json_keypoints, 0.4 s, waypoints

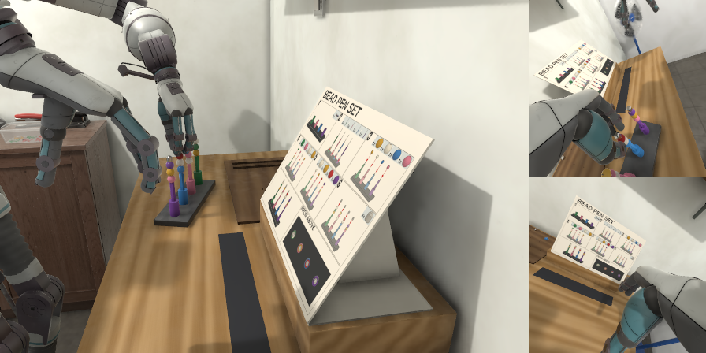R 488 -348 288, 0 0 -100, 100 0 0, 119, tips 21 -14 152, 30 130 154, 6 130 155. L 480 142 178, -2 0 -100, -64 77 2, 22, tips 21 -37 153, 34 -79 155, 9 -79 155. Base. Camera 720 -845 482, -1 93 -37, 100 1 -1
{"right": {"points": [488.4, -347.9, 408.3, 418.6, -348.2, 288.5, 557.6, -348.3, 288.1], "thumb": [21.3, -13.6, 151.9], "index": [29.9, 129.6, 153.6], "middle": [5.7, 130.3, 154.5]}, "left": {"points": [482.8, 141.2, 298.3, 466.9, 157.5, 178.7, 493.7, 125.6, 178.0], "thumb": [21.2, -36.9, 153.4], "index": [33.7, -78.8, 154.7], "middle": [9.4, -79.1, 154.7]}, "base": [0.0, 0.0, 0.000]}

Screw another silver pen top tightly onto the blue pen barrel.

{"right": {"points": [488.3, -348.4, 408.7, 418.9, -348.4, 288.6, 557.9, -348.4, 288.7], "thumb": [21.2, -13.5, 151.9], "index": [30.0, 129.5, 153.6]}, "left": {"points": [480.9, 139.0, 298.2, 460.4, 143.8, 178.3, 500.3, 134.3, 178.1], "thumb": [21.3, -36.6, 153.6], "index": [33.5, -79.1, 154.7], "middle": [9.4, -79.0, 154.7]}, "base": [-0.5, 0.5, 0.000]}
